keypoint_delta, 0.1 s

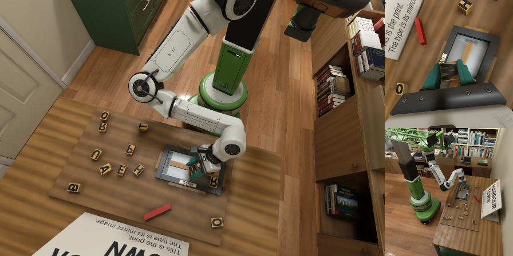R 39 700 134, -53 81 -24, -29 10 95, 41. Base. Camera 794, 5 91 41, 100 -6 0

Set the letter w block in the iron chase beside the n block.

R504504509474496527496494512
